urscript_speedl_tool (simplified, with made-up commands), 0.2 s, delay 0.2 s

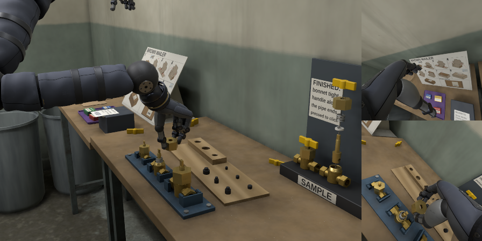R -34 345 930, -3 99 10, 67 -6 74, 28, tips 15 24 124, 24 67 125, 7 68 125, -10 42 57, -22 42 51. L -215 21 1492, 0 100 0, -48 0 -88, 96, tips 15 12 123, 21 -106 124, 4 -106 125, -13 -107 122, -28 -104 102. Base. Camera 448, -1 30 95, 100 3 0

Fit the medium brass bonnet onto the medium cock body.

right: speedl(in_tool([0.019, -0.013, -0.005, 0.00, 0.00, -0.11]), a=5)
right: rq_move(219)
right: set_thumb([0.000, 0.000, 0.000])
right: set_index([0.000, 0.000, 0.000])
right: set_middle([0.000, 0.000, 0.000])
right: set_ring([0.000, 0.000, 0.000])
right: set_little([0.000, 0.000, 0.000])
left: speedl(in_tool([0.000, 0.000, 0.000, 0.00, 0.00, 0.00]), a=5)
left: rq_move(0)
left: set_thumb([0.000, 0.000, 0.000])
left: set_index([0.000, 0.000, 0.000])
left: set_middle([0.000, 0.000, 0.000])
left: set_ring([0.000, 0.000, 0.000])
left: set_little([0.000, 0.000, 0.000])
set_base([0.000, 0.000, 0.00])
